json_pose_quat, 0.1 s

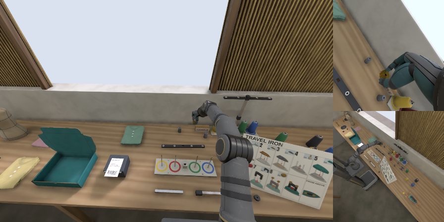R 691 -3 1001, 0 -1 -100, 96 28 0, 11, tips 13 23 104, 13 55 105, 5 38 53. Base. Camera 28 164 1574, 80 3 -59, 4 -100 0
{"arm": {"position": [0.691, -0.003, 1.001], "rotation": [0.002, 0.600, 0.800, -0.004], "gripper": 0.011, "thumb": [0.013, 0.023, 0.104], "index": [0.013, 0.055, 0.105], "middle": [0.005, 0.038, 0.053]}, "base": [0.000, 0.000, 0.000]}

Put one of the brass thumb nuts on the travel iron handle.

{"arm": {"position": [0.691, -0.004, 1.002], "gripper": 0.000, "thumb": [0.014, 0.037, 0.100], "index": [0.015, 0.043, 0.102], "middle": [0.005, 0.038, 0.052]}, "base": [-0.002, -0.011, 0.000]}
